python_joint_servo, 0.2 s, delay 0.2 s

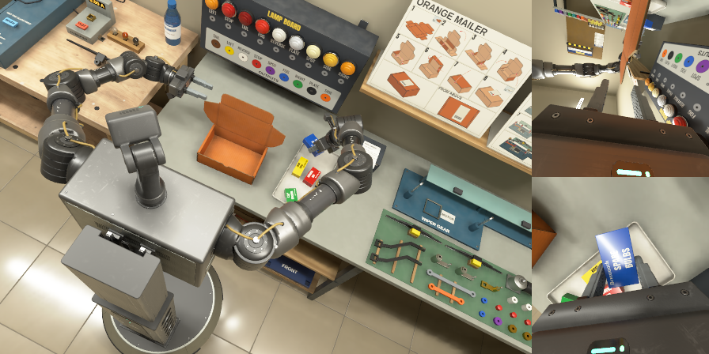R joints 92 32 -120 58 -49 26 -114, 682 -335 97, 15 29 -94, 85 -52 -2, 49. L joints 57 42 -63 83 -28 46 53, 589 118 251, 3 -100 0, 100 3 1, 40. Torso joints 761. Base. Camera -244 -242 1369, 48 3 -88, 38 -91 18
right.servo_j([1.611, 0.564, -2.089, 1.004, -0.847, 0.462, -1.982])
right.gripper.move(0.049)
left.servo_j([0.996, 0.727, -1.100, 1.455, -0.496, 0.801, 0.928])
left.gripper.move(0.040)
torso.move(0.761)
base.move(0.000, 0.000, 0.000)

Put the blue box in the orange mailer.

right.servo_j([1.604, 0.785, -1.889, 1.705, -0.958, -0.101, -1.279])
right.gripper.move(0.046)
left.servo_j([0.992, 0.723, -1.105, 1.446, -0.495, 0.806, 0.918])
torso.move(0.766)
base.move(0.000, 0.000, -0.001)
